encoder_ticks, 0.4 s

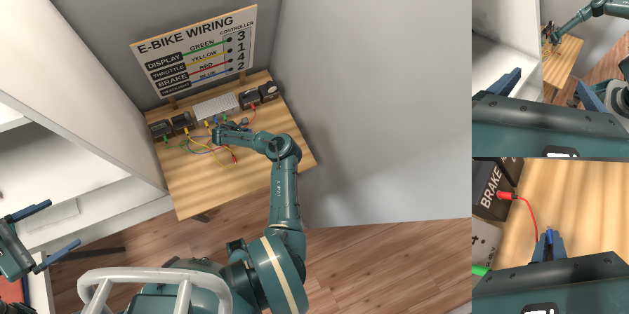R joints 77 31 -121 69 54 -75 -54, 546 -372 845, 18 -64 -74, -94 -35 7, 12. L joints 32 50 17 133 -72 97 -14, 336 212 1252, 34 -75 -56, -94 -33 -13, 110. Torso joints 483. Base. Camera 159 -171 1836, 29 -10 -95, -37 -93 -1
2927,2398,671,2828,2664,1190,1439,12,2413,2613,2245,3563,1234,3152,1890,110,483,0,0,2048

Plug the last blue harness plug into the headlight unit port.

2962,2530,633,2958,2511,1299,1202,0,2416,2614,2244,3562,1236,3152,1892,110,482,0,0,2048
